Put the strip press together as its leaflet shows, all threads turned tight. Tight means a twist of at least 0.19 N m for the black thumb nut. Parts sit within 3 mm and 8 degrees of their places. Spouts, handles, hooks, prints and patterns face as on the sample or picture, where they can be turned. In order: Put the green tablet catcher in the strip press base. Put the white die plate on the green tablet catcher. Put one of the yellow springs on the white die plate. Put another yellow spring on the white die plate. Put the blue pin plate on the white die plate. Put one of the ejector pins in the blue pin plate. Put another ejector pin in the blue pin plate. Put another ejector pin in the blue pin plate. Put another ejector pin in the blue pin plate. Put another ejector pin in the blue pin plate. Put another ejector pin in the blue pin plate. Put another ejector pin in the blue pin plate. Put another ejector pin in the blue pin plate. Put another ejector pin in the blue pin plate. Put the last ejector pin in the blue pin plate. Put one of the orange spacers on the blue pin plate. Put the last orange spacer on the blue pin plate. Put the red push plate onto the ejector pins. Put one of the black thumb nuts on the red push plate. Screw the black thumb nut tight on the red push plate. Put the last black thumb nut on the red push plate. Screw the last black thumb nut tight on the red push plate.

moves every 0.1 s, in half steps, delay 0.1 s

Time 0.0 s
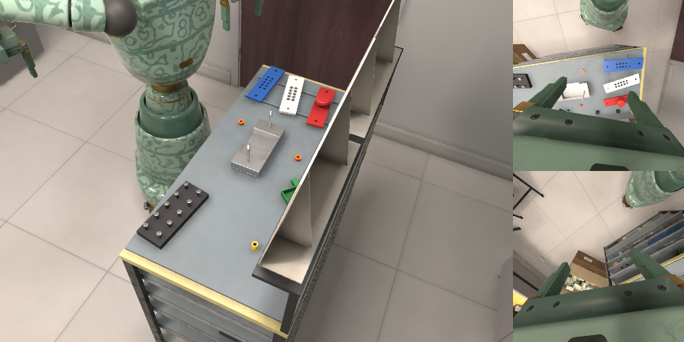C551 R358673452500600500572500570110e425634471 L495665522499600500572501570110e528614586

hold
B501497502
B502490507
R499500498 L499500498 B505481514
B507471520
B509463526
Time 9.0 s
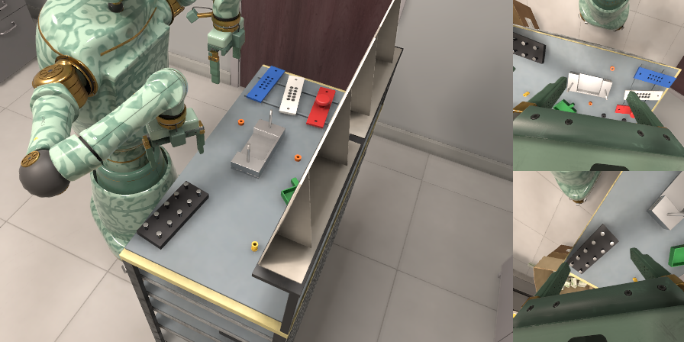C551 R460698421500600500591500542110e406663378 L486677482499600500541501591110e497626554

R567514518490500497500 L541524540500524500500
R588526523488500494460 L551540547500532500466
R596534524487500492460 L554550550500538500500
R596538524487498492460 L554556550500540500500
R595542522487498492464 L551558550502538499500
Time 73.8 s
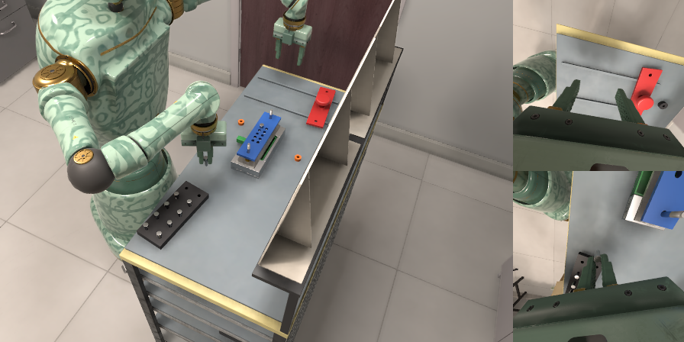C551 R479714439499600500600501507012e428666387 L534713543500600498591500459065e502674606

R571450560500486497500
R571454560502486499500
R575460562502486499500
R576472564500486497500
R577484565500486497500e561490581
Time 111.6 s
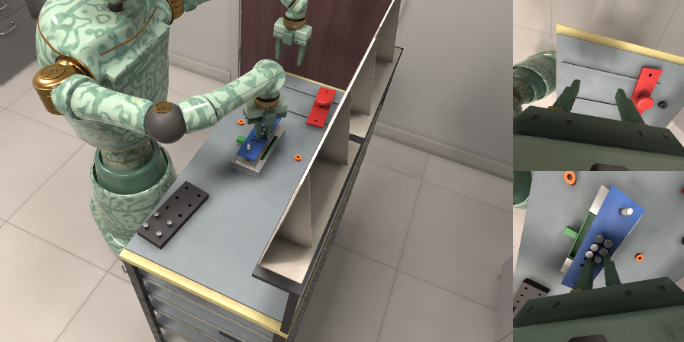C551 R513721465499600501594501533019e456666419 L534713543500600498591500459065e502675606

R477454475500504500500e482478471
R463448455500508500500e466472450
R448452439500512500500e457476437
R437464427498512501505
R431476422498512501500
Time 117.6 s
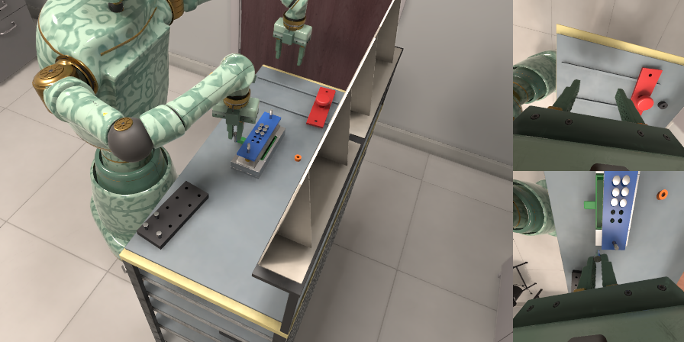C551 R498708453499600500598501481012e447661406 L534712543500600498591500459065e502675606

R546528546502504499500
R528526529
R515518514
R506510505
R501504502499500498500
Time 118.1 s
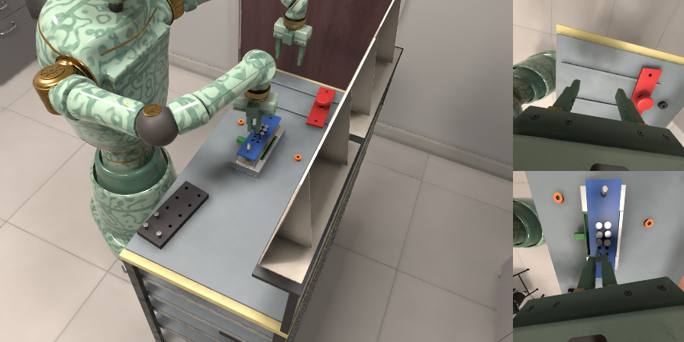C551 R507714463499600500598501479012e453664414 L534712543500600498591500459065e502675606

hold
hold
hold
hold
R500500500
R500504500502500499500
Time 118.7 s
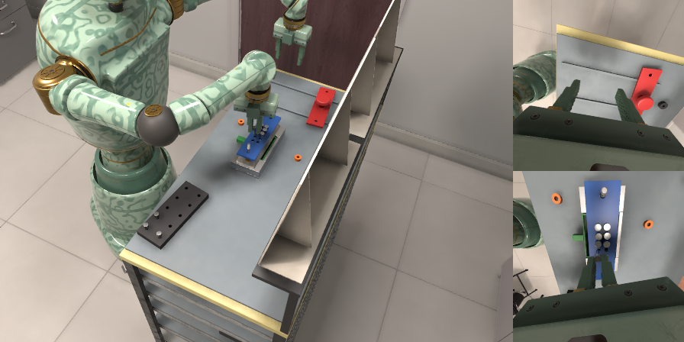C551 R507714463500600500598500478012e453664414 L534713543500600498591500459065e502675606

R500508500
R499508498
R499508498
R498510501
R498510501
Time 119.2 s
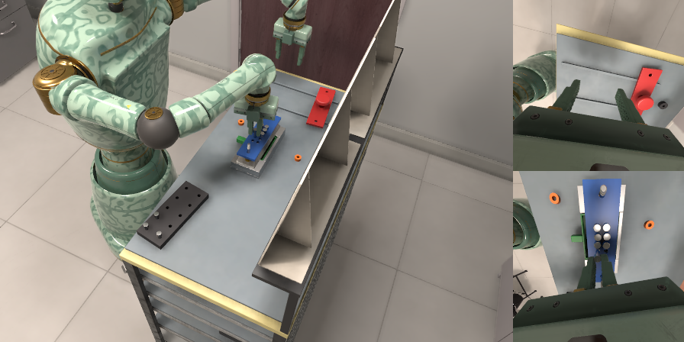C551 R507717463500600501598500478012e453666413 L534713543500600498591500459065e502675606

R498510501
R500510500
R499510498501500502500
R497510500
R498510501
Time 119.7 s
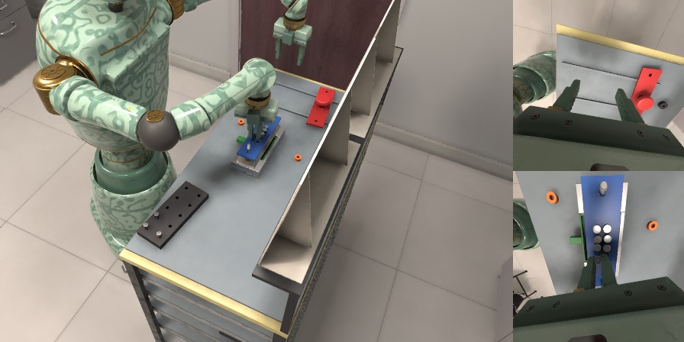C551 R507720462499600501598501478012e453668413 L534713543500600498591500459065e502675606

R498510501500500500507
Re499512498
hold
hold
R500500500
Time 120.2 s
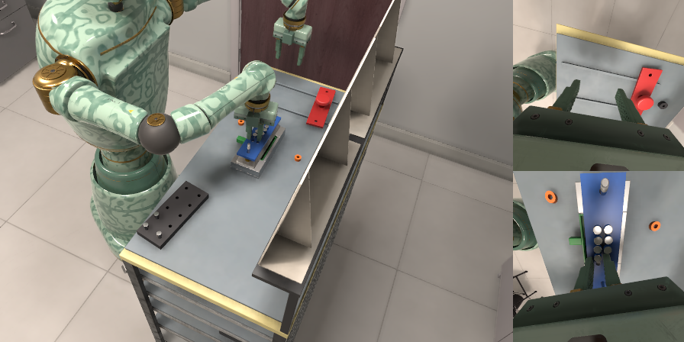C551 R507721463499600501598501478019e454670413 L534712543500600498591500459065e502674606

hold
hold
R497496500
R496482498
R491466491
R473450473499498498500
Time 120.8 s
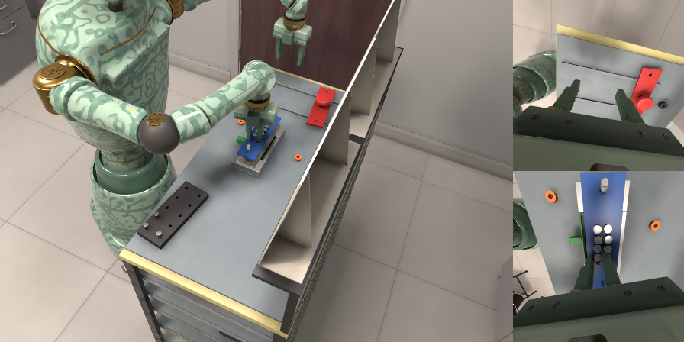C551 R507719462499600501598501479019e453667412 L534713543500600498591500459065e502674606

R452444454500496500505
R434452436500494500500
R424466426500494500500
R421480421498494501500
R420492420500494503500
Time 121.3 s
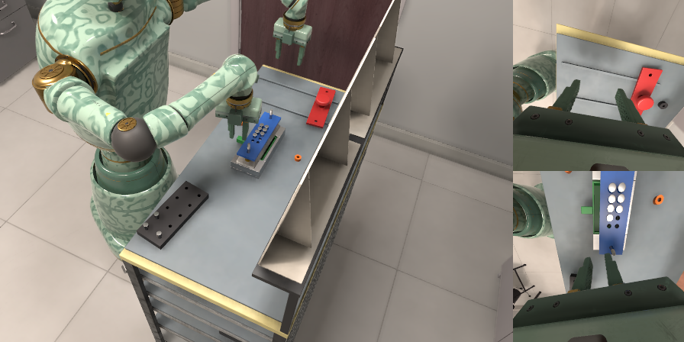C551 R492708447501600501598499483024e437661395 L534713543500600498591500459065e502674606

R418502421500494503500
R418510421498494501500e408516441
R418518421498494501500
R420524420501494502500
R422528423501494502500
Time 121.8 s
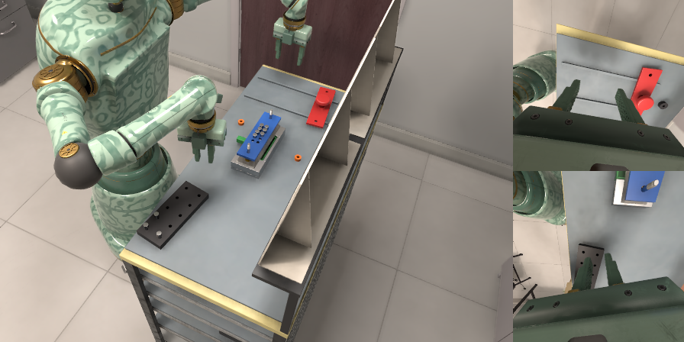C551 R471710425500600500599500488024e411664379 L534713543500600498591500459065e502675606

R422536423498496501500
R424542426498496501500
R429548433498494501500
R439548443498494501500
R452544454
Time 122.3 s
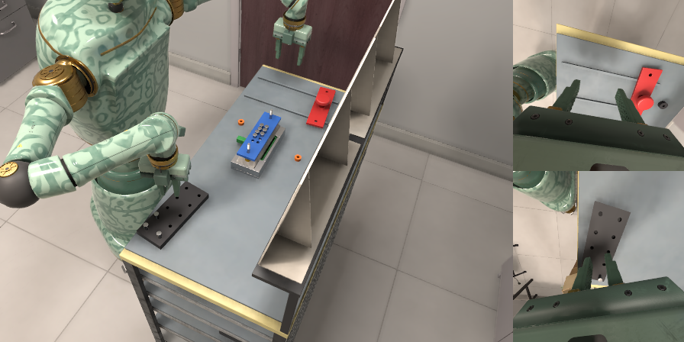C551 R451721405500600500600500493024e383671375 L534712543500600498591500459065e502675606

R468534469500498500500
R482522481
R491512491498498501500
hold
hold
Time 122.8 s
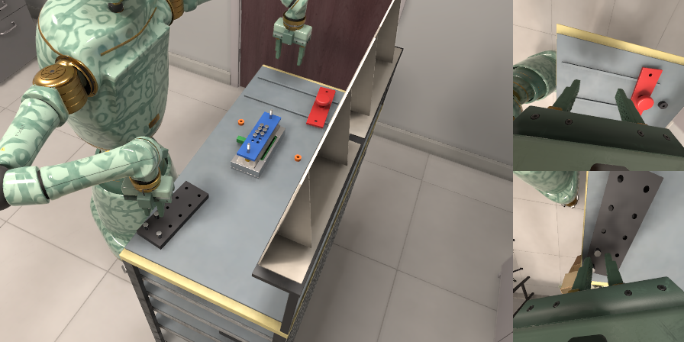C551 R445728399500600500600500495024e377673375 L534712543500600498591500459065e502675606

hold
R498506501
R498516501
R498520501
R500518500
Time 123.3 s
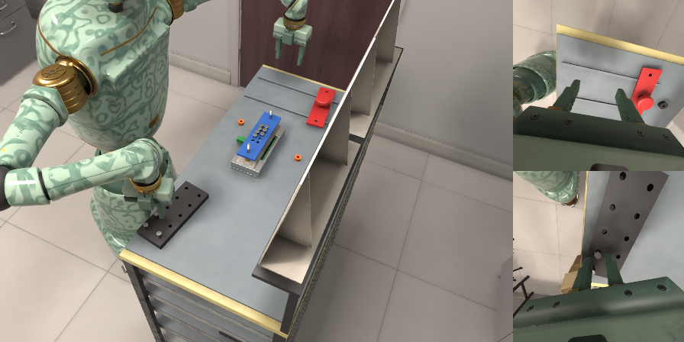C551 R445731399500600500600500495024e377674375 L534712543500600498591500459065e502675606

R500512500
R500508500
R498504501
hold
hold
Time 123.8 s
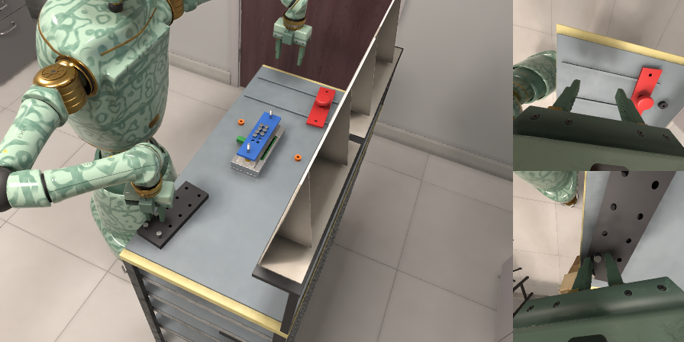C551 R445733399500600500600500495024e377674375 L534712543500600498591500459065e502675606

R500500500500502500486
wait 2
R498498501
hold
R497498500500500500497
hold
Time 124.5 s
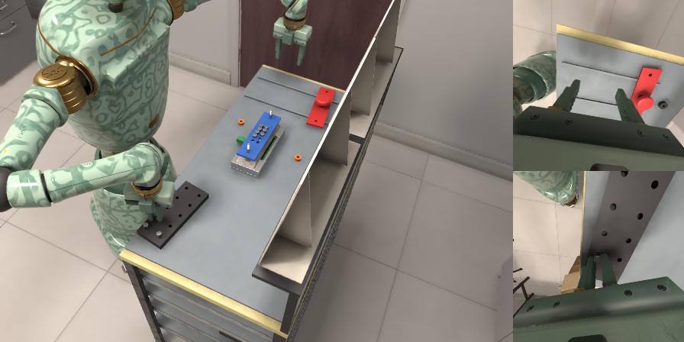C551 R445733399500600500600500494012e377674375 L534712543500600498591500459065e502675606

R500500500
hold
R500496500
R498482501
R498470504500498500500
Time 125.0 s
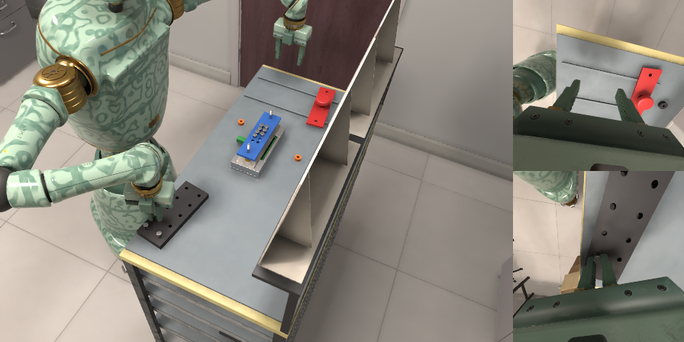C551 R445732399500600500600500494012e377674375 L534712543500600498591500459065e502675606

R501464522500496500500
R507460544500494500500
R521454564500492500500
R540450575500488500500
R553452577500488500500e597468504
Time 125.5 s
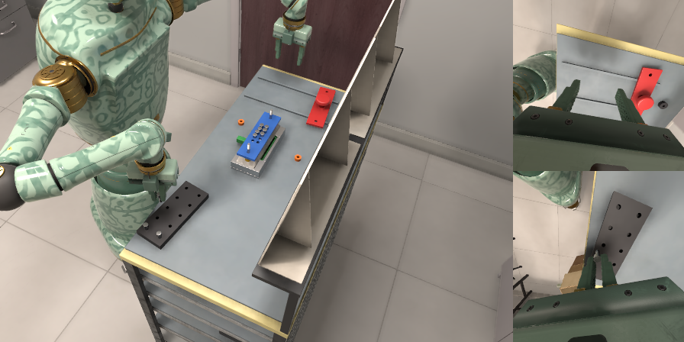C551 R450720412500600500600500501012e388670375 L534712543500600498591500459065e502675606

R566454574502488499500
R573458570503488500500
R578464567500488500500
R581470565500488500500
R583472563502488499500
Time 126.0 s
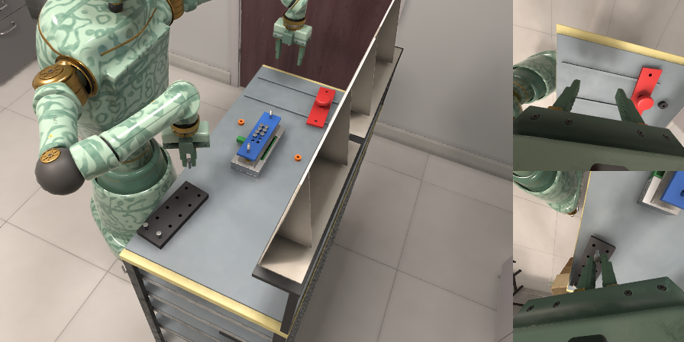C551 R470710431499600500599501513012e417662382 L534713543500600498591500459065e502675606

R586478561502486499500
R589484559500486497500
R592490559500488497500
R592498559500488497500
R588508557500488497500
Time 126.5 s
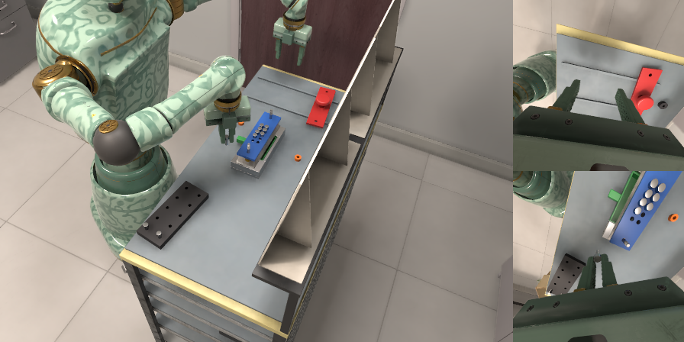C551 R494706448499600500597501524012e440658399 L534712543500600498591500459065e502675606

R584518555500488497500
R574528548500490497500
R557532538500492497500
R536528523499494498500
R521520512499496498500
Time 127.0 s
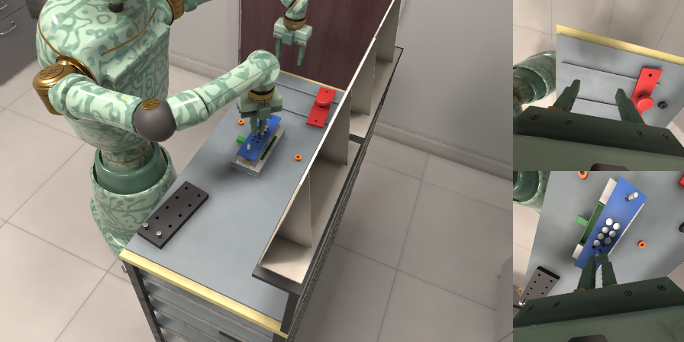C551 R511713460499600500595501533012e454660415 L534713543500600498591500459065e502675606

R508512504
hold
R499500498502500499500
hold
R500500500
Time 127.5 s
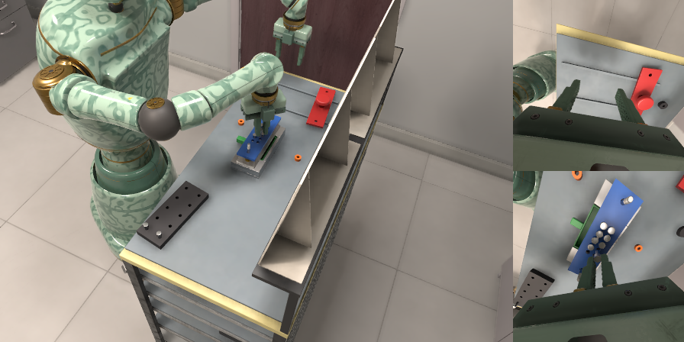C551 R512714461500600500594500533012e454661416 L534712543500600498591500459065e502675606

R500502500
R500506503
R498508501
R500508500
R500508500
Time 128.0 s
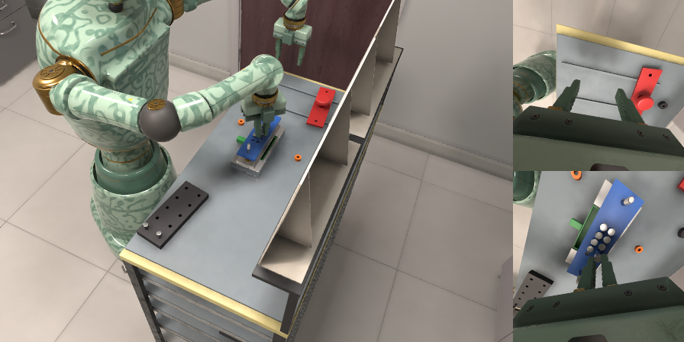C551 R512716461500600500594500533012e454663416 L534713543500600498591500459065e502675606

R498510501
R497510500
R499510498
R500510500
R498510501
